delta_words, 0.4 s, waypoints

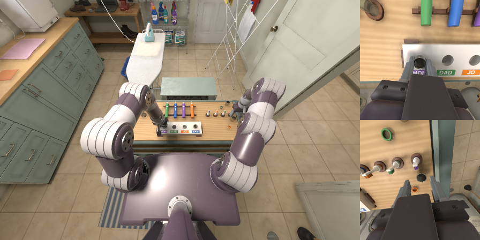R 418 770 484, 0 100 0, 100 0 0, 52. L -125 792 402, 4 98 20, 98 0 -18, 31. Base. Head 0 60. Camera 861, 0 87 50, 100 0 0

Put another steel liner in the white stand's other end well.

R right 0 tipaway 0 L right 1 down 7 tipaway 0 close 4 B500501500
